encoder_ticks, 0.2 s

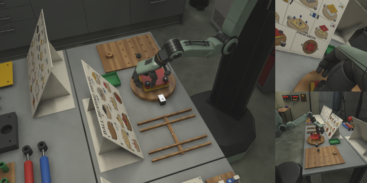R joints 17 10 105 -24 -86 39, 571 -219 74, 0 1 -100, 50 -87 -1, 38, tips 16 25 149, 30 81 149, 8 81 150, -13 49 80. Torso joints 710. Base. Camera 1275 383 1071, -49 -45 -75, -67 75 -2
2236,2158,3239,1771,1065,2490,38,16,25,149,30,81,149,8,81,150,-13,49,80,710,0,0,2048

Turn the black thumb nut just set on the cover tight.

2206,2135,3269,1757,1050,2514,31,21,31,149,30,82,149,8,81,149,-13,49,80,710,0,0,2048
